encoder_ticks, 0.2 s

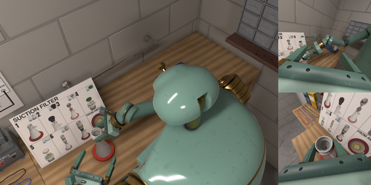R joints 38 17 -63 103 39 -63 -142, 462 73 179, 51 60 -62, 77 -64 1, 56. L joints -31 38 18 142 -83 57 -78, 290 176 341, 43 -90 -7, -90 -43 3, 110. Torso joints 430. Camera -132 327 1187, 47 -43 -77, -73 -68 -7
2486,2242,1326,3221,2497,1335,428,56,1694,2477,2258,3661,1107,2692,1164,110,430

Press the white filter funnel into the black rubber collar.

2483,2242,1324,3213,2492,1346,424,51,1695,2477,2257,3660,1107,2692,1164,110,430
